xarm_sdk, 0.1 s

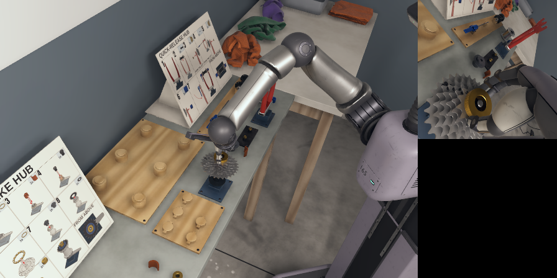R 461 -229 964, 0 -1 -100, -59 -80 0, 37, tips 10 14 104, 21 63 105, 6 63 105, -8 36 46. Base. Camera 821 613 1816, -26 -71 -66, -96 27 10
arm.set_servo_cartesian([460.5, -229.2, 964.4, 179.9, -0.3, -36.4])
arm.set_gripper_position(386)
arm.move_thumb(10.0, 13.7, 104.2)
arm.move_index(20.7, 62.6, 105.3)
arm.move_middle(5.8, 63.3, 104.7)
arm.move_ring(-8.2, 36.3, 46.4)
base.move(0.0, 0.0, 0.0)

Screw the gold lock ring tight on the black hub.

arm.set_servo_cartesian([460.8, -228.6, 962.7, 180.4, -0.3, -33.5])
arm.set_gripper_position(436)
arm.move_thumb(10.0, 10.7, 104.2)
arm.move_index(20.7, 65.6, 105.3)
arm.move_middle(5.8, 66.3, 104.7)
arm.move_ring(-8.2, 35.9, 46.7)
